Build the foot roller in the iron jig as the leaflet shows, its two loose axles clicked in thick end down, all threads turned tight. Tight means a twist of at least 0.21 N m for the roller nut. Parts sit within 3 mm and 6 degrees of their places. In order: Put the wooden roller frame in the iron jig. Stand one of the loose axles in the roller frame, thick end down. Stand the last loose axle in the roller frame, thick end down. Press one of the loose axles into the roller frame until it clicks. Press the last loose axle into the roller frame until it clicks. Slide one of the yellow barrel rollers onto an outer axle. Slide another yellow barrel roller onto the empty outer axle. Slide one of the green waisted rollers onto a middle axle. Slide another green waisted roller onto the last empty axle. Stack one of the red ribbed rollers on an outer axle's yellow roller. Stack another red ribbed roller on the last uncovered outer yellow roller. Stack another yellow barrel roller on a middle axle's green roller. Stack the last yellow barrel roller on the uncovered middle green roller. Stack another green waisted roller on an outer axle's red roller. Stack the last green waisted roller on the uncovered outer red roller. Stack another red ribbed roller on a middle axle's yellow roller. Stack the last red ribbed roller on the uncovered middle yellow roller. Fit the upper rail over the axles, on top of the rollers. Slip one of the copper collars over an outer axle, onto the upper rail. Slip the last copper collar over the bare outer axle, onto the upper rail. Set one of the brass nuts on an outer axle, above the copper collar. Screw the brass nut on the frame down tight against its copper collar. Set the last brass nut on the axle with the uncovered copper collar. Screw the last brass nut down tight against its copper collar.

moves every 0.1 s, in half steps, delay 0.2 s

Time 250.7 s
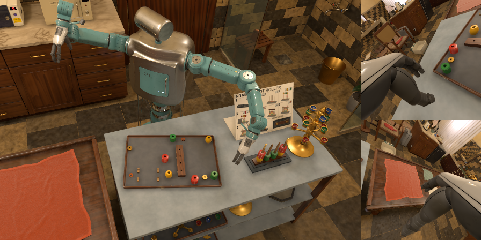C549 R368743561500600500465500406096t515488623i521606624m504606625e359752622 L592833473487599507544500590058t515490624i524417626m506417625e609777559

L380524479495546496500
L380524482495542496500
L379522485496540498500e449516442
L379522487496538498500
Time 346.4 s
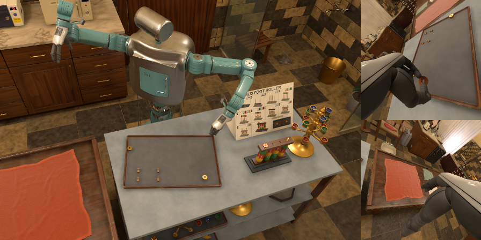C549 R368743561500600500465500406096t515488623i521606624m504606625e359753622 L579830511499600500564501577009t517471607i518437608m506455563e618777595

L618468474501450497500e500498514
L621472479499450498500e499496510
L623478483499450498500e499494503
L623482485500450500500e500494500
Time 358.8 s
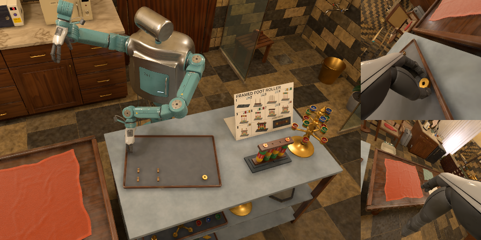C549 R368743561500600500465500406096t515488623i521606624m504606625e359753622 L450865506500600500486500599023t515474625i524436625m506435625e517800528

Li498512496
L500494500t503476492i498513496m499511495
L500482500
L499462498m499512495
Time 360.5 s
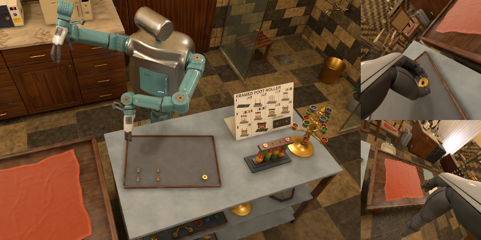C549 R368743561500600500465500406096t515488623i521606624m504606625e359752623 L450838506500600500486500599019t514471624i525438625m506436625e519785524

B474523472
B466530464
B460536457
B456540453
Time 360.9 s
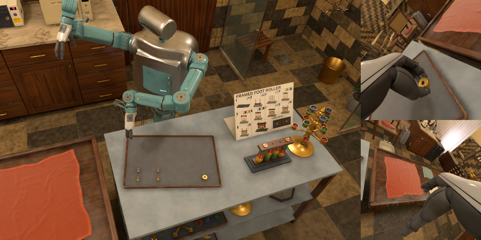C549 R375743577500600500457500410096t515488623i521606624m504606625e372752640 L452838516500600500494500600019t514471624i525438625m506436625e523785528

B455542451
B456541452
B458539454
B462534459
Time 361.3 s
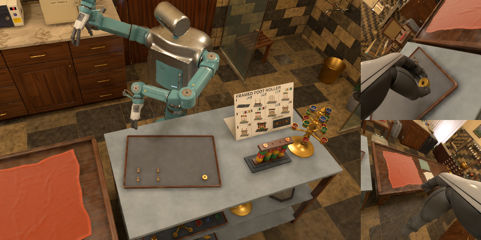C549 R391743604500600500446500416096t515488623i521606624m504606625e399752669 L459838533500600500507501600019t514471624i525438625m506436625e532785536

B469528466
B477521475
B486513485
B495504494
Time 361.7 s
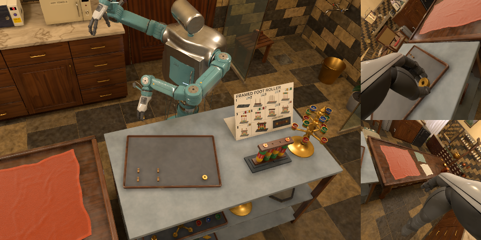C549 R408743625500600500436500423096t515488623i521606624m504606625e421753688 L467838547500600499519501598019t514471624i525438625m506436625e538785541

hold
hold
Lt504475491i497514496
hold
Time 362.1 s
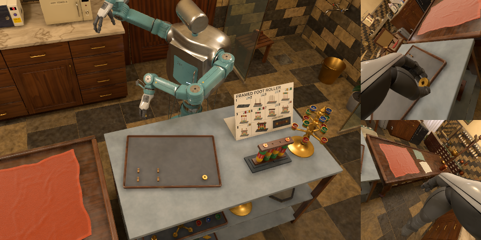C549 R409743628500600500435500424096t515488623i521606624m504606625e422753689 L468839549500600500520500598019t514471624i525438625m506436625e539785542

hold
hold
L517498489500498500500
L540494473500496500500
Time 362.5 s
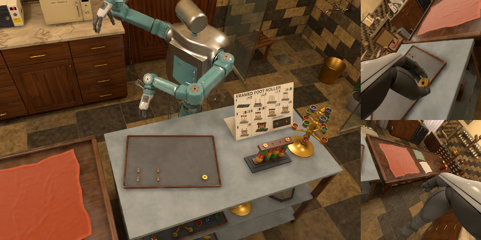C549 R410743628500600500435500424096t515488623i521606624m504606625e422752689 L468838549500600500520500598019t514471624i524437626m505436625e539785542

L567490453500492500500
L589486438500490500500e582488450
L601484432500488500500e596484450
L605482430502488499500
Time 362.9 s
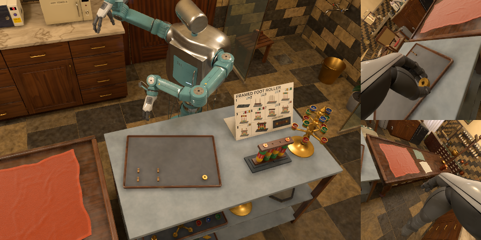C549 R410743628500600500435500424096t515488623i521606624m504606625e423753689 L481837540499600499515501599019t514471624i524437626m505436625e551784534

L606482429502488499500
L604484428500488500500
L605486430499488498500e610484484
L606484432499488498500e611480493
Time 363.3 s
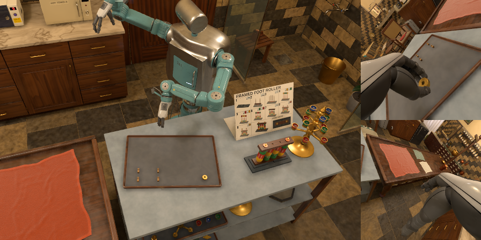C549 R410743628500600500435500424096t515488623i521606624m504606625e423753689 L504833525499600500507500600019t514471624i524437626m505436625e575782526

L609482437502488499500e613482504
L610484441502488499500e614488513
L612484444499488498500e613484521
L615484449499488498500
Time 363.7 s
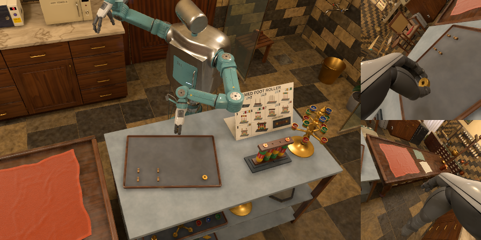C549 R410743628500600500435500424096t515488623i521606624m504606625e423752689 L524830512499600500499500600019t514471624i524437626m505436625e600779526

L616482454500488500500
L619484459500488500500
L621484465499488498500
L621484469499488498500
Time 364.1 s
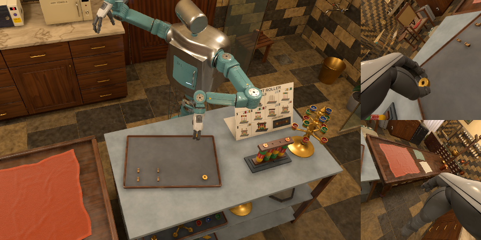C549 R410743628500600500435500424096t515488623i521606624m504606625e423753689 L549826502499600500490500600019t514471624i524437626m505436625e623776535

L622482474500486500500
L625484479502486499500t503475491i497515494m501512495
L626484483502488499500
L625484486499488498500
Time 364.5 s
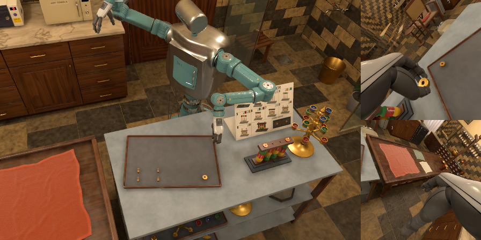C549 R410743628500600500435500424096t515488623i521606624m504606625e423753689 L575823495500600500481500598019t514471624i524437626m506436625e641774549

L624484491499488498500e552498578
L625484493500488500500e544504576
L625484493500488500500e535504570
L627484492500488500500e529502565
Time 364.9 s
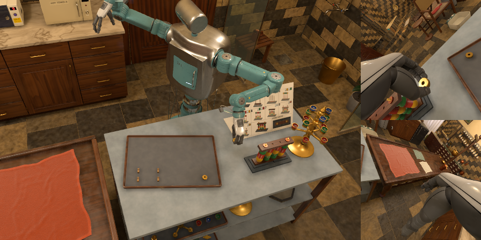C549 R410743628500600500435500424096t515488623i521606624m504606625e423753689 L602820493500600500472500596019t514471624i524438625m507436625e653774566

L624484491500488500500e521502553
L615486493499490498500
L586496495499492498500
L554506498
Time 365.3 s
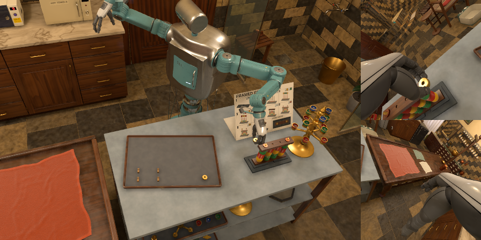C549 R410743628500600500435500424096t515488623i521606624m504606625e423752690 L632816491500600500463500593019t514471624i524438625m507436625e658774578

L523508499500498500500
hold
L500500500t505474491i497514495m499511496
hold
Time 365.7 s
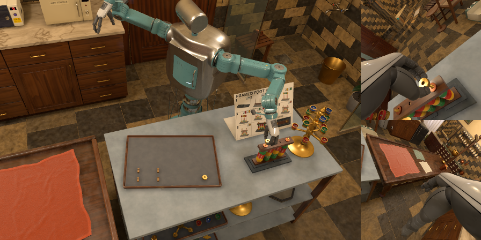C549 R410743628500600500435500424096t515488623i521606624m504606625e423752690 L639817491500600500461500592019t514471624i524438625m507436625e659774581

hold
hold
L497498499
hold
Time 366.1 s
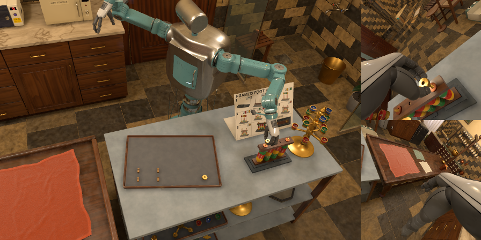C549 R410743628500600500435500424096t515488623i521606624m504606625e423752690 L640817491500600500461500592019t514471624i524438625m507436625e659774581

hold
hold
L497510499
L496520498502500499500
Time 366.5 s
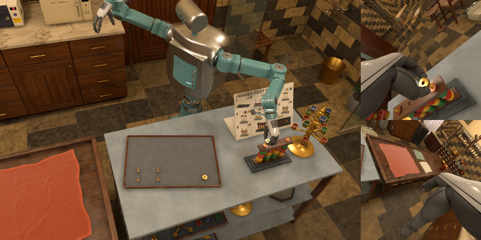C549 R410743628500600500435500424096t515488623i521606624m504606625e423752690 L639817490500600500461500592019t514471624i524438625m507436625e659774581

L497520499
L500516500
L500514500
L500512500
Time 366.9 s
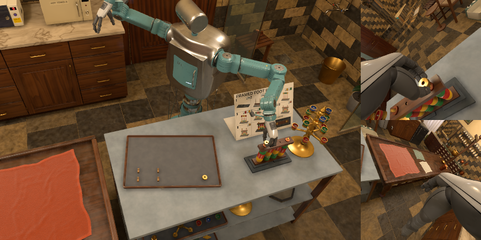C549 R410743628500600500435500424096t515488623i521606624m504606625e423752690 L639821490501600500461500592019t514471624i524438625m507436625e658774580

hold
L500502500
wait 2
L500502500500516500500
L500502500500534500500e504508517
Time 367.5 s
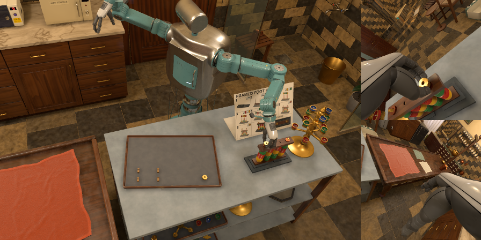C549 R410743628500600500435500424096t515488623i521606624m504606625e423752690 L639822490501600500461500592019t514471624i524438625m507436625e658774580

L498502501501558502500e504494521
L498502501501576502500e503472519
L500502500500586500500
L500502500500588500500
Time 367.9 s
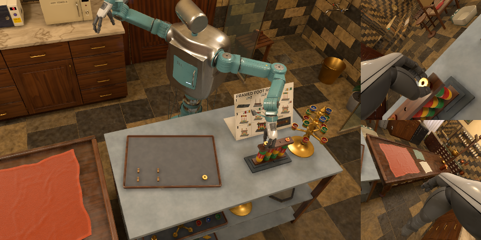C549 R410743628500600500435500424096t515488623i521606624m504606625e423752689 L639822490500600501492499600019t515471624i524438625m507436625e659772584

L500502500500588500500
L500502500500594500500
L500504500500602500500
L500504500500610500500
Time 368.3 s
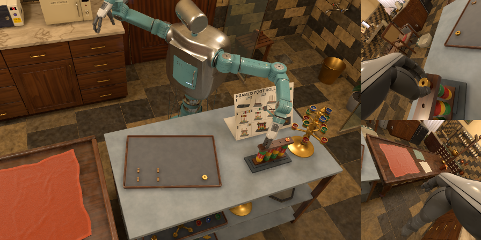C549 R410743628500600500435500424096t515488623i521606624m504606625e423752689 L639822490501600500553499585019t515471624i524438625m507436625e658776579

L500502500502612499500
L500502500502610499500
L502504499502604499500
L500502500502582499500
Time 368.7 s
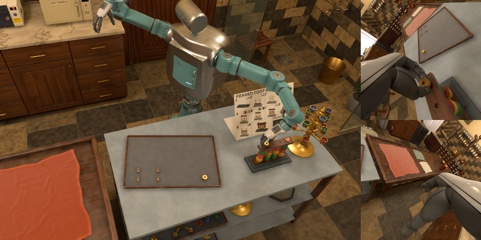C549 R410743628500600500435500424096t515488623i521606624m504606625e423753689 L639822490500600499598500521020t515471624i524438625m507436625e648776558

L500502500502542499500
hold
L500502500501502497500
hold
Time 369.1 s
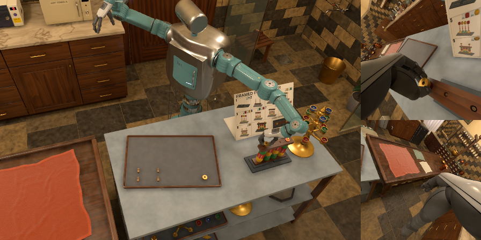C549 R410743628500600500435500424096t515488623i521606624m504606625e423753689 L639822490499600499597500474020t516471624i524438625m507436625e637774545

L500502500
L500502500500500500500
Lt501485496i498508498m500506498
Lt500499500i500501500m500501500
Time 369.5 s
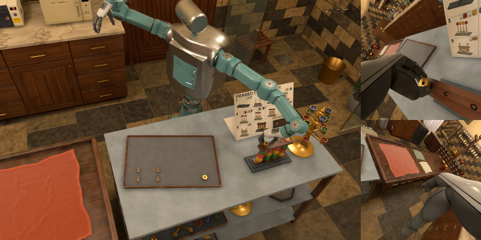C549 R410743628500600500435500424096t515488623i521606624m504606625e423752689 L639822490500600499596500474020t516472624i524438625m507437625e637774545

Lt500501500i500499500m500499500
Lt500501500i500498500m500498500
Lt500501500i500498500m500497500
Lt500502500i500497500m500497500
Lt500504500i500496500m500496500
Lm500498500
Lt500501500
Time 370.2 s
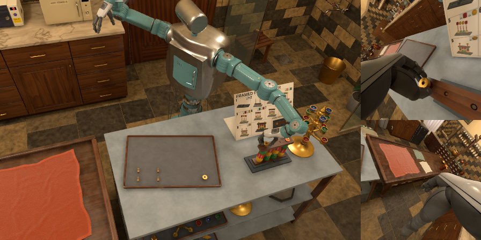C549 R410743628500600500435500424096t515488623i521606624m504606625e423752689 L639822490500600499597499474028t516476625i524433626m507432625e637774545

hold
Lt499498500
L500500500500498500500
L500500500500494500500
L500500500500490500500
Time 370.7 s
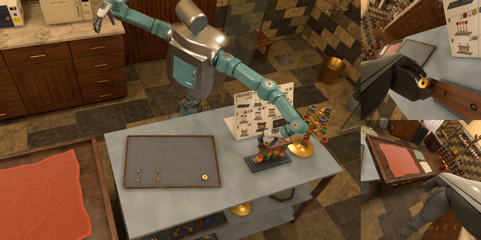C549 R410743628500600500435500424096t515488623i521606624m504606625e423752689 L639822490500600499597499475030t515476625i524431626m507431625e637774545

L500500500501472497500m500499500
L499500498501442494500
L500500500500416493500e571512588
L498500501501400490500
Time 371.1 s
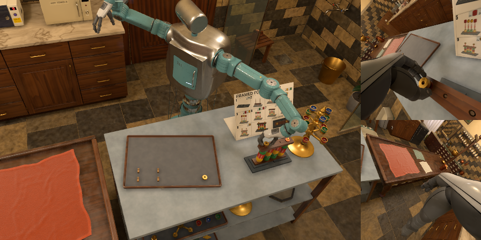C549 R410743628500600500435500424096t515488623i521606624m504606625e423752689 L639822490503600500600497497030t515476625i524431626m507431625e644775553

L496500498503390491500e551508586
L498498497506388491500
L499498496506390494500
L501498497505392497500e516480542
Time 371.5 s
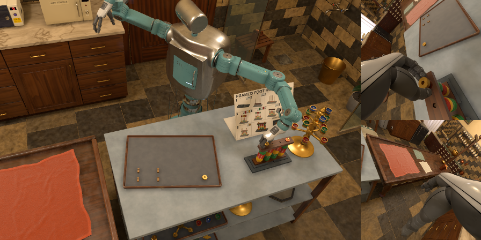C549 R410743628500600500435500424096t515488623i521606624m504606625e423753689 L639822490509599508573488568030t515476625i524431626m507430625e655776571

L502498499502394499500
L502500499498396501500
L503502501498396501500e499482503
L503500501499392503500
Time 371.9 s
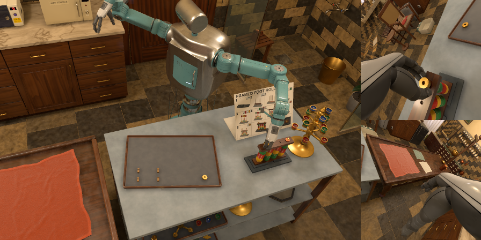C549 R410743628500600500435500424096t515488623i521606624m504606625e423752689 L639822490500599514494486599030t515476625i524431626m507430625e657771577

L503500501498388501500
L503500501500386500500
L501500502500384500500e476508442
L501500502500384500500
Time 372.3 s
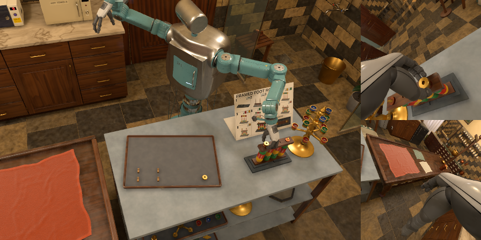C549 R410743628500600500435500424096t515488623i521606624m504606625e423753689 L639822490490599510431486571030t515476625i524431626m507430625e655768571

L501500502500384500500
L499500503500406500500
L497502502502452499500
L498502501502486499500
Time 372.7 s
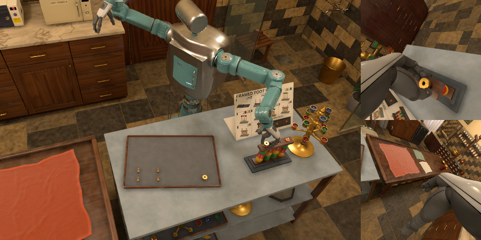C549 R410743628500600500435500424096t515488623i521606624m504606625e423753689 L639822490486599499401486500030t515476625i524431626m507430625e648771559

hold
hold
L502500499t500493500i500507500m500505500
L503500501501502502500
Li500507500m500505500
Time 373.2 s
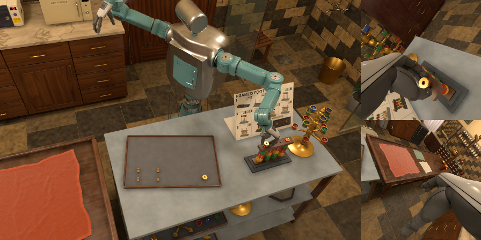C549 R410743628500600500435500424096t515488623i521606624m504606625e423753689 L639822490487599499401487494028t515475625i524432626m507431625e647771557

L503500501500504500500t500500499i499502499m500505500
L500500500500508500500t500495499i499504499m499501500
L500500500500518500500t501490498i499505499m499502499
L499500498500556500500t501485496i499507498m499503498
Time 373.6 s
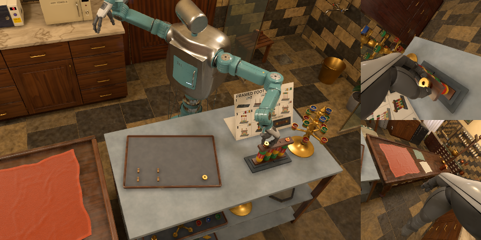C549 R410743628500600500435500424096t515488623i521606624m504606625e423753689 L640822490486599500401486498023t515474625i524436626m507436626e648771558

L501500497500596500500t500485496m500504498e533492557
L501500497498614501500i499508497
L499500498498618501500i499508498
L499500498500620500500e524500558
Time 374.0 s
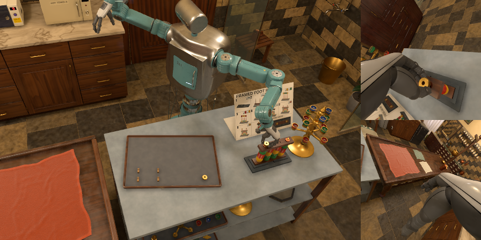C549 R410743628500600500435500424096t515488623i521606624m504606625e423752689 L639822490488599506411486544021t516472625i524436626m506436625e653769568

L499500498500618500500
L500500500500612500500
L500500500500608500500e505516511
L500500500501604502500
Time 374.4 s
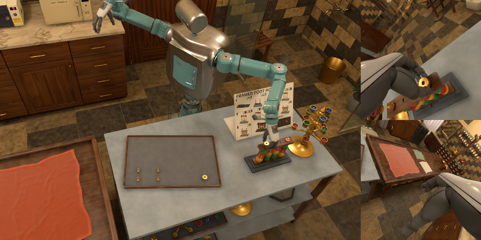C549 R410743628500600500435500424096t515488623i521606624m504606625e423752689 L639822490497599514476486596021t515472625i525436626m506435625e657770577

L500500500501604502500
L498502501501606502500
L498502501500612500500
L498500501500618500500
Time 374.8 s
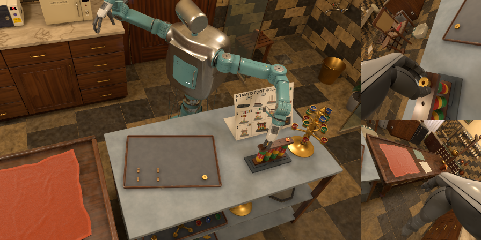C549 R410743628500600500435500424096t515488623i521606624m504606625e423752689 L639822490508599512550486585021t516471625i525436626m506435625e656774573

L499500503501620502500
L499502503503620501500
L499500503502618499500
L499500503500596500500
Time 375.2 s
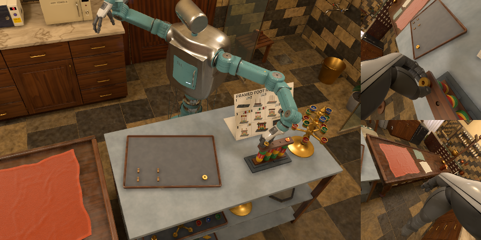C549 R410743628500600500435500424096t515488623i521606624m504606625e423752689 L639822490514599501599486507021t515471625i525436626m506435625e647774557

L498500501500552500500
L500500500502516499500
hold
Lt500488497
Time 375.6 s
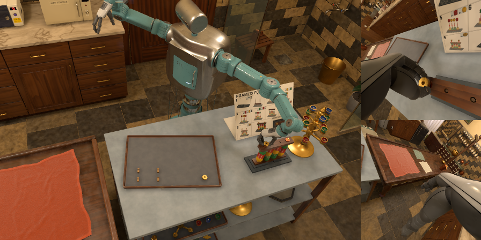C549 R410743628500600500435500424096t515488623i521606624m504606625e423752689 L639822490512599494592486463021t515471625i525436626m506435625e640774548

hold
Lt500493499i499505499m500503499
Lt500499500i500501500m500501500
Lt500501500i500499500m500499500
Lt500501500i500498500m500498500
Lt500502500i500497500m500497500
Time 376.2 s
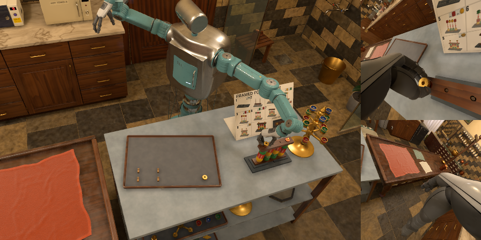C549 R410743628500600500435500424096t515488623i521606624m504606625e423752689 L639822490513599495592486463024t515474625i525435626m506434625e640774548

Li500497500m500497500
Lt500504500i500496500m500496500
Lt500502499i499496499m500499500
Li499498499
hold
Li500501500
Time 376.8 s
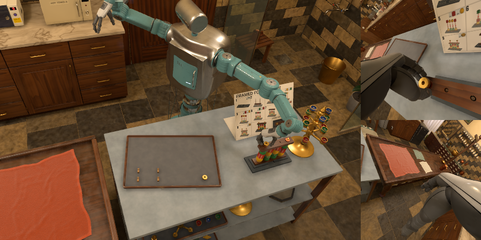C549 R410743628500600500435500424096t515488623i521606624m504606625e423752689 L639822490513599495592486463031t515476624i524430625m506431625e640774548

L500500500500498500500
L500500500500494500500t500499500
L500500500500490500500
L500500500500468500500
L501500497500432500500e542506549
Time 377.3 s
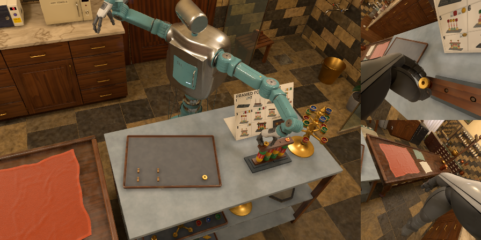C549 R410743628500600500435500424096t515488623i521606624m504606625e423752689 L639822490513599495593486467030t515476624i524431626m506431625e640774549

L502500499500404500500
L501500497498394501500
L501500497498392501500e547506581
L502498499498390501500
